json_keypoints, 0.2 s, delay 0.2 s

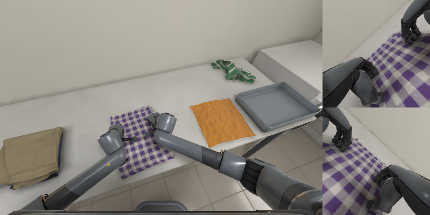R 524 40 817, 1 1 -100, 90 45 1, 52, tips 16 12 123, 27 80 125, 6 81 124, -16 81 121. L 458 210 820, 1 3 -100, -96 -28 -2, 51, tips 17 -13 123, 27 -80 125, 6 -81 125, -16 -81 121. Base. Head 0 52. Camera 123 -1 1504, 62 0 -78, 0 -100 0
{"right": {"points": [523.1, 39.0, 937.0, 492.1, 23.8, 816.6, 556.2, 55.7, 817.4], "thumb": [16.2, 12.4, 123.3], "index": [26.6, 80.5, 124.9], "middle": [5.6, 80.7, 124.5], "ring": [-15.6, 81.0, 121.0]}, "left": {"points": [457.4, 206.0, 939.6, 424.3, 199.5, 819.0, 492.7, 219.6, 820.2], "thumb": [16.6, -12.8, 123.4], "index": [26.6, -80.4, 124.7], "middle": [5.6, -80.7, 124.8], "ring": [-15.6, -80.7, 120.9]}, "base": [0.0, 0.0, 0.000], "head": [-0.001, 0.902]}

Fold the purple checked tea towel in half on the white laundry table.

{"right": {"points": [523.7, 38.0, 931.9, 491.9, 22.6, 811.6, 556.6, 54.7, 812.1], "thumb": [17.0, 12.8, 123.5], "index": [26.6, 81.3, 123.9], "middle": [5.6, 81.7, 124.5], "ring": [-15.9, 81.4, 121.0]}, "left": {"points": [458.7, 206.3, 934.1, 425.1, 199.4, 813.7, 493.6, 219.4, 814.6], "thumb": [16.7, -12.7, 123.4], "index": [26.5, -80.0, 124.7], "middle": [5.6, -80.9, 124.8], "ring": [-15.5, -80.7, 121.1]}, "base": [0.0, 0.0, 0.001], "head": [-0.003, 0.902]}
